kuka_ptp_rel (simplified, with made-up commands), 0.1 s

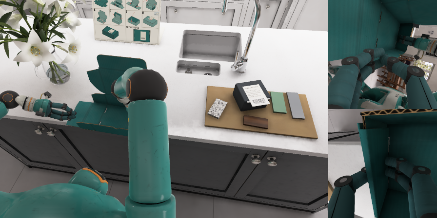R joints 135 24 -138 88 -49 56 149, 489 -109 33, 5 -31 -95, 3 95 -31, 6, tips 0 -11 143, 12 12 144, -12 11 145. L joints 36 73 -24 101 -51 59 -65, 461 216 79, 16 -86 -49, 9 -48 87, 0, tips 0 4 143, 12 -4 146, -12 -3 146. Torso joints 475. Base. Camera -17 -295 824, 59 13 -80, 15 -99 -5

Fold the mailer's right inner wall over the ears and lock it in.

R: PTP_REL {A1 -0.18, A2 1.96, A3 0.36, A4 1.04, A5 0.05, A6 -1.58, A7 -0.77}
R: GRIP(0.0)
L: PTP_REL {A1 -0.05, A2 0.00, A3 0.04, A4 -0.07, A5 0.06, A6 0.05, A7 -0.09}
L: GRIP(0.4)
